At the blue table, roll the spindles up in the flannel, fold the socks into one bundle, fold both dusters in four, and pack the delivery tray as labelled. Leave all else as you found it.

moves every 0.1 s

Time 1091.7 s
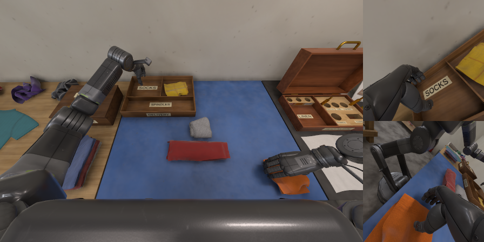C557 R596630270501600500401501487060t515509624i521584625m504584625r488584621l473587609e635542214 L442615396500600506500506400058t515490624i521417625m504417625r487416622l472414609e409585299 E500554

R499505499
R499505500
R499504500
R499503500
R499503500
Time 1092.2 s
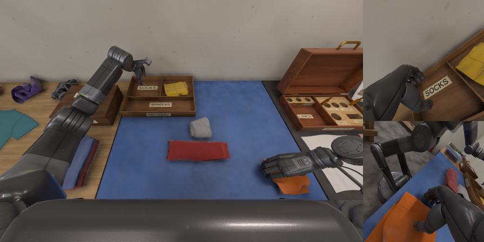C557 R596633270501600500401501487060t515509624i521584625m504584625r488584621l473587609e635543215 L442615396500600506500506400058t515490624i521417625m504417625r487416622l472414609e409585299 E500554

R499503499
R499502499
R499502500
R499502500
hold
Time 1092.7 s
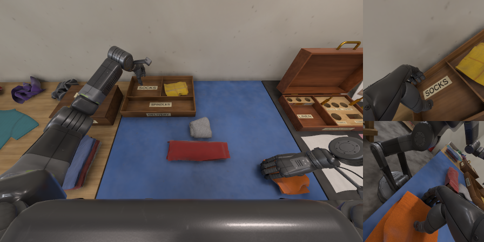C557 R596635270501600500401501487060t515509624i521584625m504584625r488584621l473587609e635543216 L442615396500600506500506400058t515490624i521417625m504417625r487416622l472414609e410585299 E500554

R499500500
R499501500
hold
R499499500
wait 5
R500500500500500501500t500503500i500498500m500498500r500498500l500497500
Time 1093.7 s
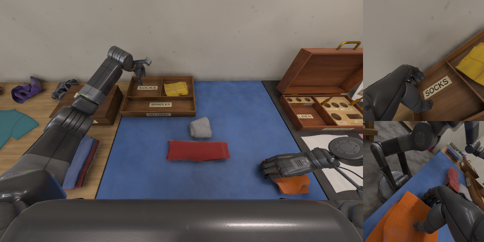C557 R596635270501600500401501487060t515509624i521584625m504584625r488584621l473587609e635543216 L442615396500600506500506400058t515490624i521417625m504417625r487416622l472414609e410585299 E500554

R501500500t500506500i500495500m500495500r500495500l500495500
R502500500500500501500m500495500l500495500
R502501500t500505500i500495500m500495500r500495500l500495500
R502501500t500505500i500495500m500495500r500495500l500495500
R503501500i500495500m500495500r500495500l500495500
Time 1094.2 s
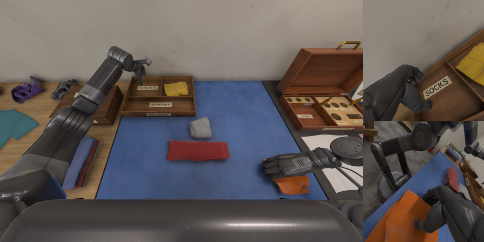C557 R597635271500600500401500487048t515514624i521577626m504577625r488577621l473578609e636543216 L442615396500600506500506400058t515490624i521417625m504417625r487416622l472414609e410585299 E500554

R503501500t500505500i500495500m500495500r500495500l500495500
R503501500i500495500m500495500r500495500l500495500
R503501500t499504500i500495500m500495500r500495500l500495500
R503501500t499504501i500494500m500495500r500496500l500495500
R503501500t500504501i500494500m500495500r500496500l500495500
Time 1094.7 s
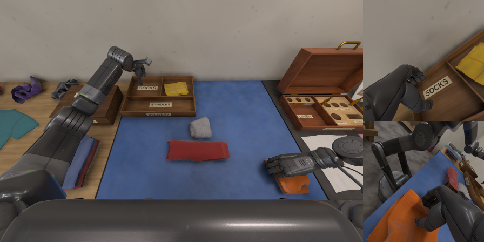C557 R599635271500600500401500487036t515519624i521570626m504570626r488570621l473571609e636543216 L442615396500600506500506400058t515490624i521417625m504417625r487416622l472414609e410585299 E500554

R503501500t500504501i500494500m500495500r500496500l500495500
R503501500t500505500i500494500m500494500r500496500l500495500
R503501500t500506500i500494500m500494500r500496500l500495500
R503501500t500506500i500493500m500494500r500496500l500495500
R503501500t500506500i500493500m500494500r500496500l500495500
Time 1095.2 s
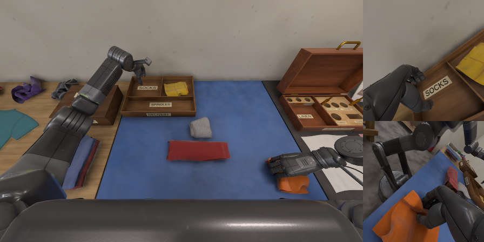C557 R601635271500600500401500487020t515527625i521561626m504562626r488564621l472563609e635543216 L442615396500600506500506400058t515490624i521417625m504417625r487416622l472414609e410585299 E500554

R503501500t500506499i500493499m500494499r500496500l500495500
R503502500t500506499i500492499m500493499r500496500l500495500
R503502500t500506499i500493499m500494499r500496500l500495500
R503501500t500505500i500494500m500495500r500496500l500495500
Rt500505500i500493499m500494500r500496500l500495500
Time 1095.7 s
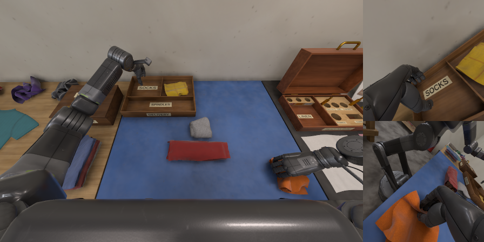C557 R602634271500600500401500487008t515531625i521554627m504555626r488558621l472555609e636543216 L442615396500600506500506400058t515490624i521417625m504417625r487416622l472414609e410585299 E500554

Rt500506500i500492498m500494499r500496500l500495500
Rt500507500i500497499m500493499r500496500l500495500
Rt500505499i499495499m500497499r500494500l500496500
Rt501510497i499493497m500495498r500492500
Rt501515495i499490496m500494497
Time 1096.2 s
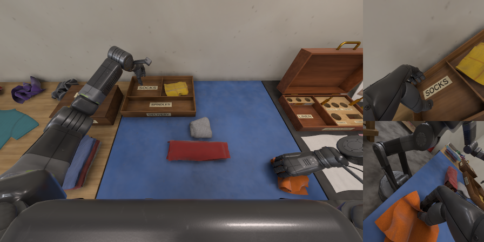C557 R602634271500600500401500487002t514534625i521551626m504552626r488549622l472549609e636543216 L442615396500600506500506400058t515490624i521417625m504417625r487416622l472414609e410585299 E500554

R501502500t502516495i499489496m500494497
hold
hold
hold
R501500500
R501498500
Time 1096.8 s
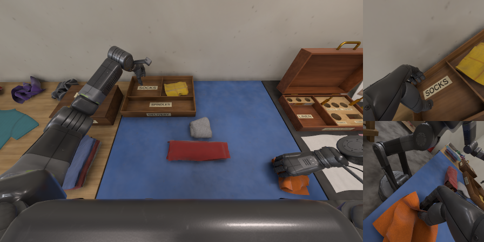C557 R602634271500600500401500487000t514535624i522550626m503551626r488547621l472549609e636543216 L442615396500600506500506400058t515490624i521417625m504417625r487416622l472414609e410585299 E500554

R501497500
R500495500
R500493500
R500492500
R500491500
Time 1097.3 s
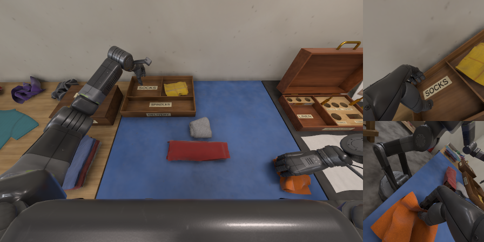C557 R603632271500600500401500487000t514535624i522550626m503551626r488547621l472549609e635543215 L442615396500600506500506400058t515490624i521417625m504417625r487416622l472414609e409585299 E500554

R499491501
R499491501
R499490501
R499489502501501500500
R499489502
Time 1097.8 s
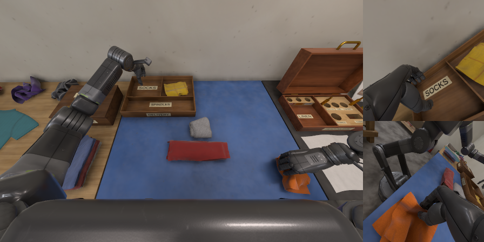C557 R603627272500600500401500488000t514535624i522550626m503551626r488547621l472549609e634542213 L442615396500600506500506400058t515490624i521417625m504417625r487416622l472414609e409585299 E500554

R499488502
R499486502
R499486502
R499486502499501500500
R499491502
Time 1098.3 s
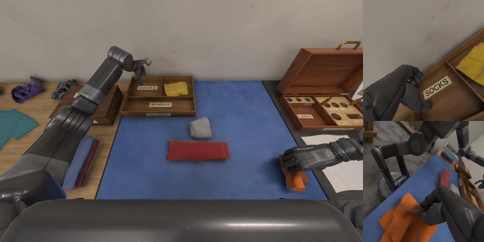C557 R603621273500600500401500489000t514535624i522550626m503551626r488547621l472549609e634541211 L442615396500600506500506400058t515490624i521417625m504417625r487416622l472414609e409585299 E500554

hold
R499499500
hold
hold
R498491500501501499500 L498496499
R498483501501502499500 L498492499500501500500
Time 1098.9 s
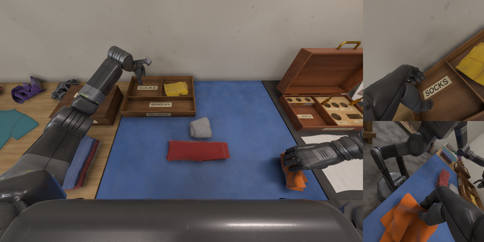C557 R603619274500600500401500490000t514535624i522550626m503551626r488547621l472549609e634541210 L442614396500600506500506400058t515490624i521417625m504417625r487416622l472414609e409585298 E500554

R498480502500503500500 L498490498
R498480502500503500500 L498491497
R498481504500503500500 L498492497500501500500
R497482505500503500500 L497492496
R497483505500503500500 L497492495
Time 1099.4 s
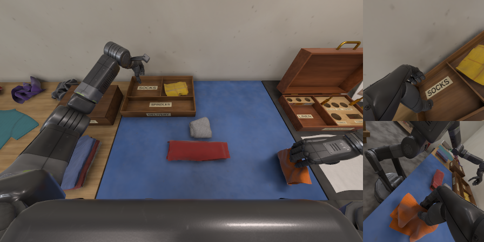C557 R602609276500600501400500495000t514535624i522550625m503551626r488547621l472549609e633540207 L441610394500600507499507400058t515490624i521417625m504417625r487416622l472414609e408583298 E500554

R496483506500503500500 L497493495500501499500
R496484506500502500500 L498494495
R495484507500503500500 L498494494500501500500
R494485508500506500500e501504500 L498494493500502500500
R493486509500508501500 L497494492500502500500
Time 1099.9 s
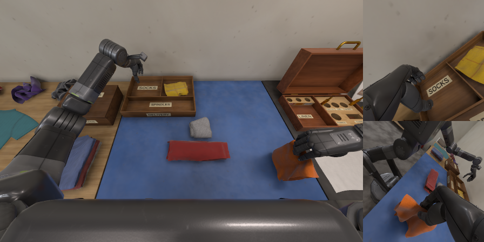C557 R600601279500600500400500502000t514535624i522550625m503551626r488547621l472549609e633541208 L441607392500600507497507400058t515490624i521417625m504417625r487416622l472414609e405583297 E500554

R491486511500509501500 L497495489500502500500
R489486511500509501500 L497496487500502500500
R491491508501506501500 L497497492
R496496503
hold
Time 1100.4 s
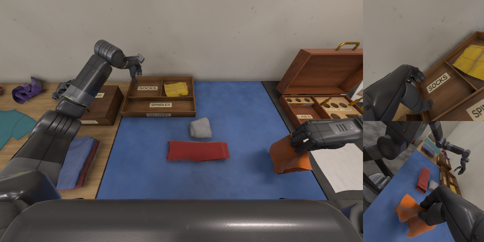C557 R597597284499600501401498514000t514535624i522550625m503551626r488547621l472549609e633542208 L440605387500600507494507400058t515490624i521417625m504417625r487416622l472414609e402584295 E500554

L500499500
hold
hold
hold
hold
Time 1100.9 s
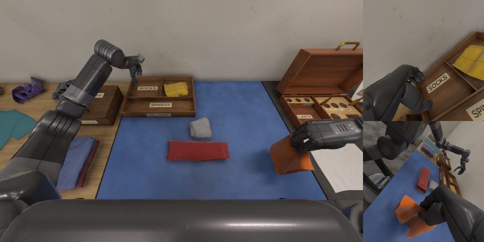C557 R597597284498600501401498514000t514535624i522550625m503551626r488547621l472549609e633542208 L440605387500600507494507400058t515490624i521417625m504417625r487416622l472414609e402584295 E500554

hold
hold
hold
hold
hold
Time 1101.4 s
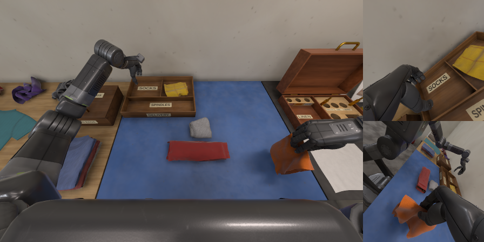C557 R597597284498600501401498514000t514535624i522550625m503551626r488547621l472549609e633542208 L440605387500600507494507400058t515490624i521417625m504417625r487416622l472414609e402584295 E500554

hold
hold
hold
hold
hold
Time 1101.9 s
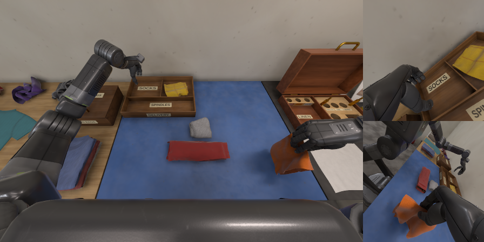C557 R597597284498600501401498514000t514535624i522550625m503551626r488547621l472549609e633542208 L440605387500600507494507400058t515490624i521417625m504417625r487416622l472414609e402584295 E500554

hold
hold
hold
hold
hold
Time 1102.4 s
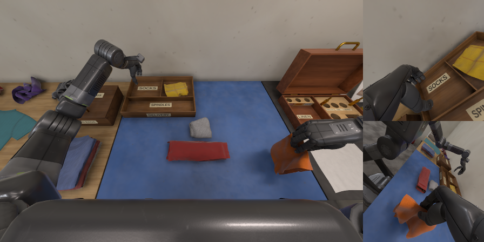C557 R597597284498600501401498514000t514535624i522550625m503551626r488547621l472549609e633542208 L440605387500600507494507400058t515490624i521417625m504417625r487416622l472414609e402584295 E500554

hold
hold
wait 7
R492493507499504500500 L498497493500502500500
R485488514499509501500 L497495486500503500500
R481487518500510501500 L496494482500503499500
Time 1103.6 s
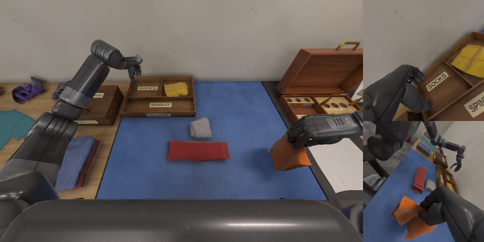C557 R593594288498600500402498522000t514535624i522550625m503551626r488547621l472549609e634542210 L440604384500600507491507401058t515490624i521417625m504417625r487416622l472414609e400584293 E500554

R480488518500510501500 L497495481500502499500
R479489519500510501500 L497497481500502500500
R479491519501510501500 L497497482500502500500
R479493519501510501500 L497498482499503500500
R478494518501510502500 L497498483
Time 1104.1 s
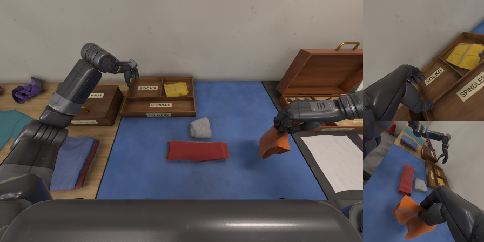C557 R582589298496600501408496539000t514535624i522550625m503551626r488547621l472549609e636544219 L439602374501600507487507401058t515490624i521417625m504417625r487416622l472414609e393585287 E500554

R478495517501510501500 L498499484500502500500
R478496517500510500500 L497499484500502500500
R477496518501511500500 L497499484499502500500
R476497519501511501500 L497500484499502500500
R474497519501511501500 L498500484
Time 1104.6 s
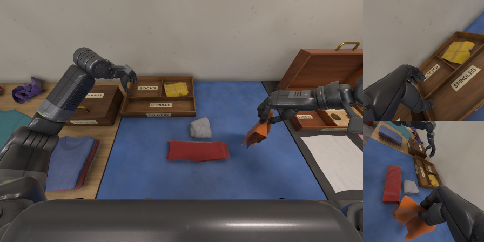C557 R570588308495600503417494556000t514535624i522550625m503551626r488547621l472549609e637547230 L437602365501600507484507402058t515490624i521417625m504417625r487416622l472414609e388586281 E500554

R473497519501511500500 L498500484500502500500
R472497519501511500500 L498499485
R472498520500511501500 L497499485499502499500
R471498520500511501500 L498500484499502499500
R471498520501511500500 L498499484499502500500
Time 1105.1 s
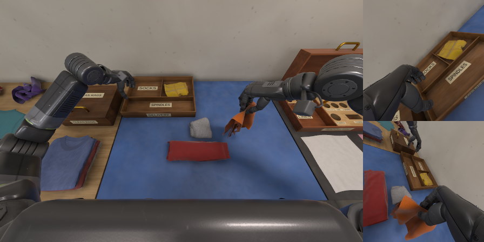C557 R555587318495600505430493571000t514535624i522550625m503551626r488547621l472549609e636554250 L437602357502600506480506402058t515490624i521417625m504417625r487416622l472414609e384586275 E500554

R470497520501511500500 L498499483
R470498519501511501500 L498499484500502500500
R471499519501511501500 L498500484500502500500
R471498519501511500500 L499500483499502500500
R471498519501511500500 L499499483499502500500
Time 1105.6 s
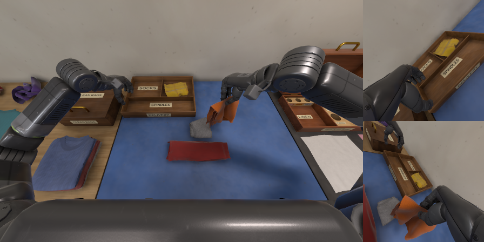C557 R540586329496600507446492584000t514535624i522550625m503551626r488547621l472549609e627560273 L436603348501600505477505403058t515490624i521417625m504417625r487416622l472414609e379585269 E500554

R471499519500511500500e474503540 L499499483
R472499518500511500500e473500536 L500499483500502500500e490493490
R473499517501510500500 L501500483499502500500
R473500517501509500500 L500499482499502500500
R473500518500509500500 L500500482498501500500
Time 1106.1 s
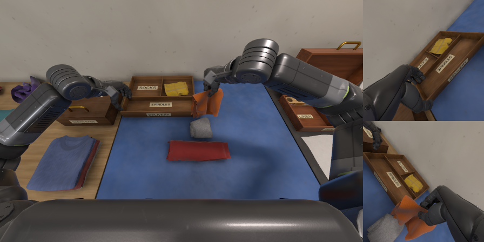C557 R526586338497600508461492592000t513535624i522550625m503551626r488547621l472549609e611561292 L436602340502600504474505403058t515490624i521417625m504417625r487416622l472414609e375581263 E500554

R472500518500509500500 L500500482499501501500
R472500517501509500500 L501501482499502501500
R473500517501510500500 L501501482499502500500
R473500517501510500500 L500501482498502500500
R473500517500509500500 L500501482
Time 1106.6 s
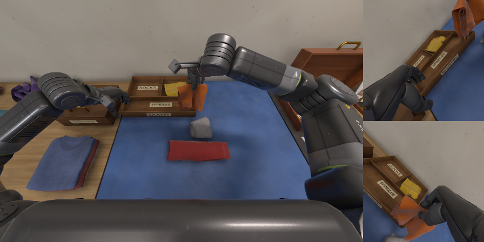C557 R509587349499600508479492598000t513535624i522550625m503551626r488547621l472549609e593561305 L436603329501600502471502404058t515490624i521417625m504417625r487416622l472414609e371578257 E500554

R473500517500509500500 L501502482499501500500
R473501517501509500500e465495514 L501502482499502500500
R474501515501509500500e468495511 L502501483
R484499509 L501500488499501501500
R496499502
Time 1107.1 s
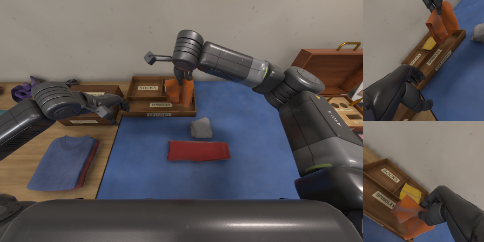C557 R498587356500600508492492599000t513535624i522550625m503551626r488547621l472549609e576559312 L436605322500600500469500405058t515490624i521417625m504417625r487416622l472414609e369574251 E500554

hold
hold
hold
hold
L501499499
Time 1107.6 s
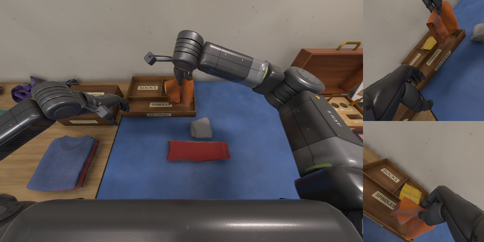C557 R498588356500600508492492599000t513535624i522550625m503551626r488547621l472549609e576559312 L436605322500600500469500405058t515490624i521417625m504417625r487416622l472414609e368574251 E500554

R502499498 L502499499
hold
L502498499
hold
hold
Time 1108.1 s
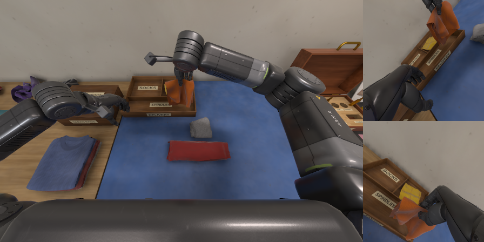C557 R498588356500600508492492599000t513535624i522550625m503551626r488547621l472549609e576559312 L437605322500600500469500405058t515490624i521417625m504417625r487416622l472414609e368574251 E500554

hold
hold
hold
hold
hold
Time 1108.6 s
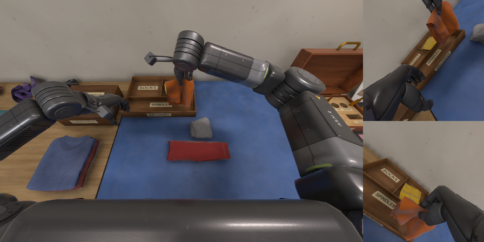C557 R498588356500600508492492599000t513535624i522550625m503551626r488547621l472549609e576559312 L437605322500600500469500405058t515490624i521417625m504417625r487416622l472414609e368574251 E500554

hold
hold
hold
hold
hold
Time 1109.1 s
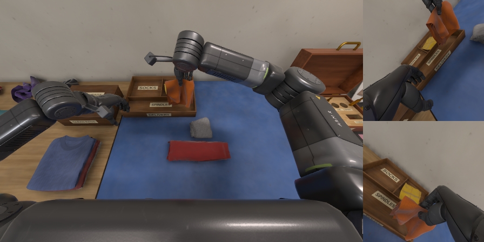C557 R498588356500600508492492599000t513535624i522550625m503551626r488547621l472549609e576559312 L436605322500600500469500405058t515490624i521417625m504417625r487416622l472414609e368574251 E500554

hold
hold
hold
hold
hold
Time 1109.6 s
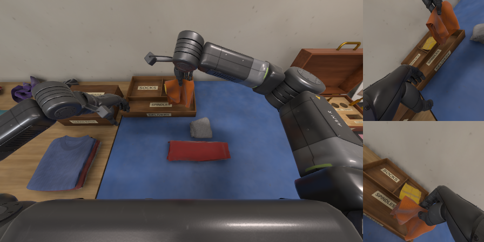C557 R498588356500600508492492599000t513535624i522550625m503551626r488547621l472549609e576559312 L436605322500600500469500405058t515490624i521417625m504417625r487416622l472414609e368574251 E500554

hold
hold
hold
hold
R499505505500501500500
R497511511
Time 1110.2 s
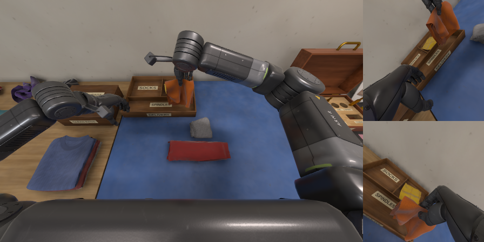C557 R498588356500600508492492599000t513535624i522550625m503551626r488547621l472549609e576560312 L436605322500600500469500405058t515490624i521417625m504417625r487416622l472414609e368574251 E500554

R497513513500502501500
R498512513
R498512513
R498511514501501500500
R498510514501502500500
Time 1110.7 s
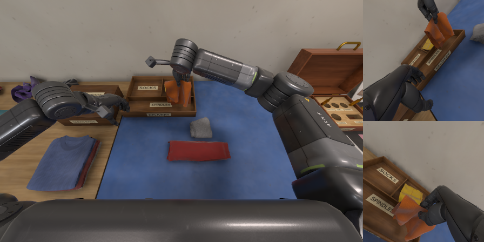C557 R496596365500600508495492600000t513535624i522550625m503551626r488547621l472549609e572563312 L436605322500600500469500405058t515490624i521417625m504417625r487416622l472414609e368574251 E500554

R499509514
R499508514501501500500
R500508514502501500500
R500507515503500501500
R500506515503500501500
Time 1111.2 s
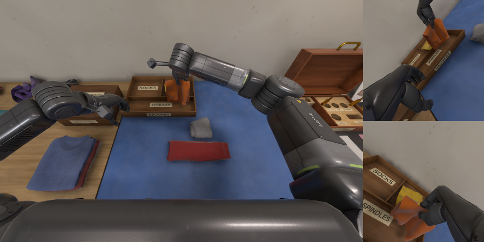C557 R495601373500599511497489599000t513535624i522550625m503551626r488547621l472549609e569566312 L437605322500600500469500405058t515490624i521417625m504417625r487416622l472414609e369574251 E500554

R500506515503501500500e495499501
R500505515503501500500
R501504516503500500500
R501506515502500500500
R501507514502501500500
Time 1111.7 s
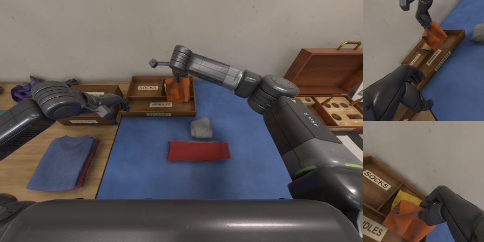C557 R495604382500599515498485599000t513535624i522550625m503551626r488547621l472549609e566566312 L437604322500600500469500405058t515490624i521417625m504417625r487416622l472414609e368574251 E500554

R501507514503501501500
R501507513504500501500
R501508512505500500500
R501508512505500500500
R501509512505500500500
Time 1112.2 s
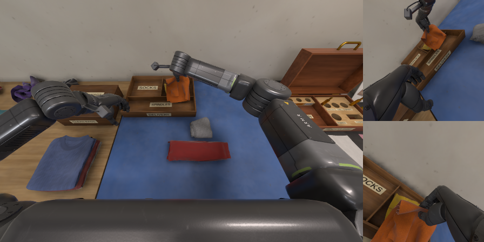C557 R494609390500598521498479598000t513535624i522550625m503551626r488547621l472549609e563569312 L437604322500600500469500405058t515490624i521417625m504417625r487416622l472414609e368574251 E500554

R501509511505500500500
R501509511505500500500
R501510511505500501500
R500511510505500501500
R501511509506500500500
